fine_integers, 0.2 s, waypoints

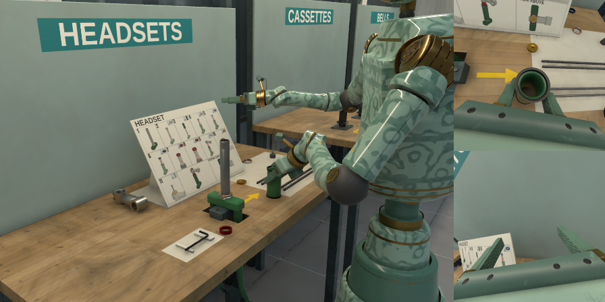R 595 -410 1057, 100 -4 -8, -6 -97 -22, 110. L 392 -66 864, 54 -46 -71, -65 -76 -1, 46. Base. Camera 355 1162 1349, 15 -94 -30, -99 -15 -1
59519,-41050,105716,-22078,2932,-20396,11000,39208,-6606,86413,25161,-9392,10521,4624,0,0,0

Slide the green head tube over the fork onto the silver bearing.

58072,-40382,98729,-24935,3816,-18057,11000,39166,-6597,86434,25153,-9390,10524,3619,2,0,5
